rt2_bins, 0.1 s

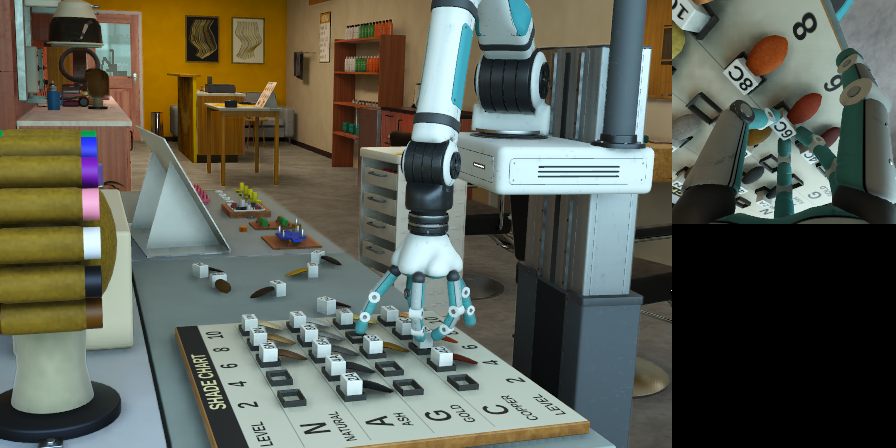R 313 321 52, 0 0 -100, -9 100 0, 28, tips 0 -21 145, 90 -29 145, 13 18 145, -13 18 145, -90 -29 145. Base. Camera 684 1479 433, -19 -96 -18, -98 19 2

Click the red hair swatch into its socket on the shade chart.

0 128 128 125 128 128 128 234 128 128 128 128 128 128 128 128 128 128 128 128 128 128 128 128 128 128
